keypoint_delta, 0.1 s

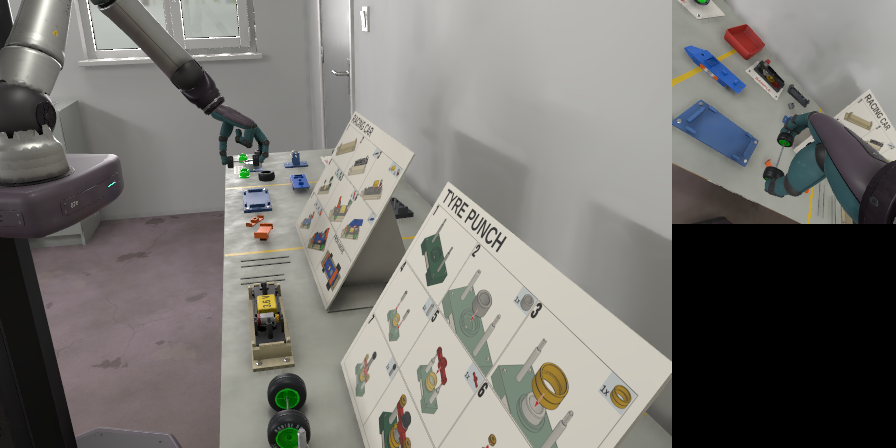R -239 340 1372, 2 99 -14, 99 0 16, 73, tips 15 2 124, 24 90 125, 6 90 125, -10 43 56, -22 42 51. Base. Camera 482, -1 35 93, 100 3 0

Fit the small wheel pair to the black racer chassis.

R507501465515499502487499497t502515500i499494500m499491499r500499500l501499500 B500500500
